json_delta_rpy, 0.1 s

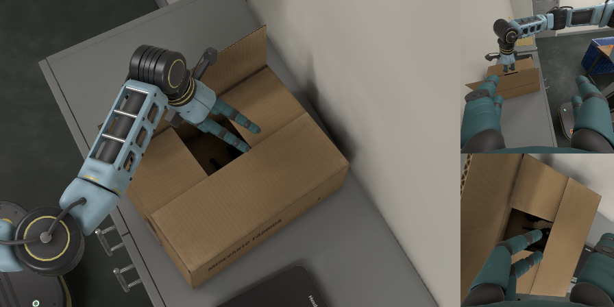R 646 -200 221, 33 -9 -94, 44 -86 24, 78, tips 19 0 127, 19 94 114, -19 94 114, -19 2 124. L 486 90 434, -8 -88 -47, -99 12 -6, 112, tips 19 66 131, 19 -66 131, -19 -66 131, -19 66 131. Camera 412 -737 1423, 18 35 -92, 89 -46 0

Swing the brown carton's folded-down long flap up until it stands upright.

{"right": {"position": {"x": 3.9, "y": -4.9, "z": 0.6}, "rotation": {"roll": -2.5, "pitch": -0.3, "yaw": 0.1}, "grip": 0.69}}
